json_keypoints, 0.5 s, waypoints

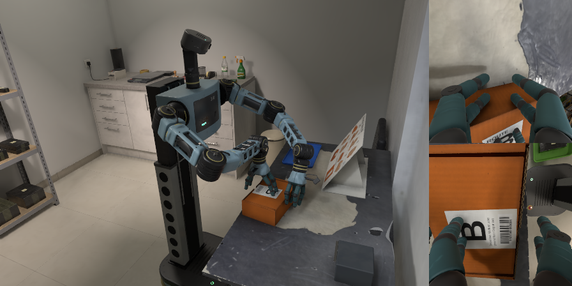R 375 -5 85, 6 -1 -100, -100 6 -6, 112, tips 19 -67 131, 19 66 131, -19 66 131, -19 -67 131. L 527 -11 60, -3 -40 -91, -7 -91 41, 34, tips 18 26 131, 19 -25 131, -19 -25 131, -19 25 131. Base. Camera 852 -1106 856, -49 77 -41, 86 51 -7
{"right": {"points": [368.4, -4.1, 204.3, 440.8, -9.0, 88.3, 309.6, -0.6, 80.8], "thumb": [18.7, -66.5, 131.2], "index": [18.6, 65.9, 131.2], "middle": [-18.6, 66.3, 131.1], "ring": [-18.6, -66.9, 130.5]}, "left": {"points": [530.8, 37.2, 169.4, 524.7, -36.2, 70.8, 528.8, 13.4, 48.7], "thumb": [18.4, 25.5, 131.4], "index": [18.6, -25.1, 131.5], "middle": [-18.6, -25.4, 131.3], "ring": [-18.6, 25.3, 131.5]}, "base": [0.0, 0.0, 0.000]}

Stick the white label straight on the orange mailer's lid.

{"right": {"points": [379.4, -4.2, 190.3, 451.4, -10.1, 74.0, 320.3, -0.1, 66.9], "thumb": [17.9, -65.2, 131.3], "index": [18.6, 66.1, 130.6], "middle": [-18.6, 66.5, 130.6], "ring": [-18.6, -65.2, 131.8]}, "left": {"points": [530.3, 37.0, 169.5, 524.2, -36.4, 70.9, 528.2, 13.1, 48.8], "index": [18.6, -25.2, 131.4], "middle": [-18.6, -25.1, 131.5], "ring": [-18.6, 25.9, 131.6]}, "base": [-0.1, 0.0, 0.000]}
